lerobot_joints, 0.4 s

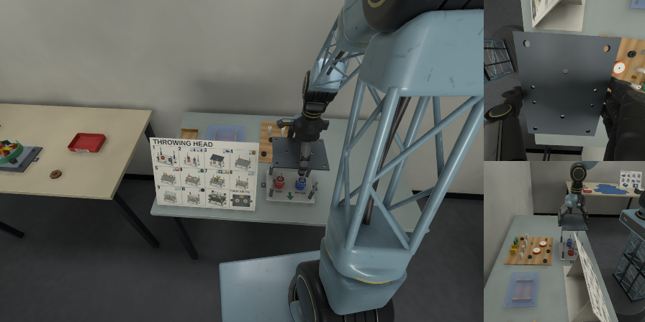R joints -2 15 -14 127 6 39 -5, 539 -88 1066, -1 0 -100, 98 -18 -1, 146, tips 0 -87 177, 30 82 179, 0 82 179, -30 82 178. Torso joints 569. Base. Camera 14 194 1714, 61 -7 -79, -12 -99 0
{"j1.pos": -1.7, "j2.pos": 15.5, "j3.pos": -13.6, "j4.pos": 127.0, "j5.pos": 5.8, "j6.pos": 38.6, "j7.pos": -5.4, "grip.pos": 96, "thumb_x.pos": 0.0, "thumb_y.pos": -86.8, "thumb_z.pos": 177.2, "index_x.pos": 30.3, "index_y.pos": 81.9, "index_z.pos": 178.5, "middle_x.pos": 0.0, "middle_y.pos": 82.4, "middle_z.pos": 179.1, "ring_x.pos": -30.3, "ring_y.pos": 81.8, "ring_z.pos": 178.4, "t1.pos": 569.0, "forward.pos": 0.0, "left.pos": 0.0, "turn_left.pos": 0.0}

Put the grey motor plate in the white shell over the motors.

{"j1.pos": 0.3, "j2.pos": 23.6, "j3.pos": -11.4, "j4.pos": 129.1, "j5.pos": 8.9, "j6.pos": 28.5, "j7.pos": -8.1, "grip.pos": 86, "thumb_x.pos": 0.0, "thumb_y.pos": -68.8, "thumb_z.pos": 181.2, "index_x.pos": 30.3, "index_y.pos": 68.7, "index_z.pos": 181.4, "middle_x.pos": 0.0, "middle_y.pos": 73.6, "middle_z.pos": 181.4, "ring_x.pos": -30.3, "ring_y.pos": 69.2, "ring_z.pos": 181.3, "t1.pos": 569.2, "forward.pos": 0.0, "left.pos": 0.0, "turn_left.pos": 0.0}
